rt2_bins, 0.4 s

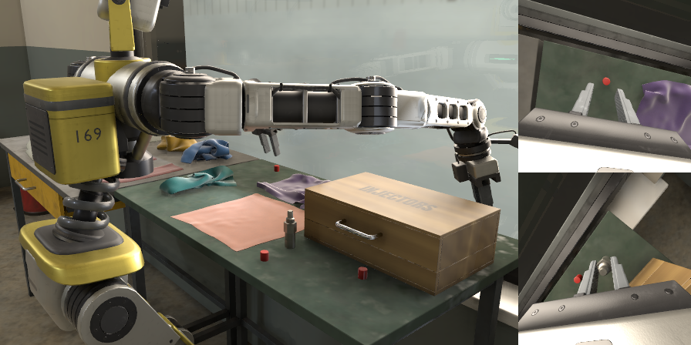R 643 -417 835, 22 -19 -96, -65 -76 0, 23. L 640 290 832, 31 1 -95, 0 -100 -1, 40. Base. Camera -343 -896 1207, 59 76 -28, 78 -62 -1

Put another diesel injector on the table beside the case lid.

0 119 130 187 128 128 128 254 128 128 128 128 128 128 163 128 128 128
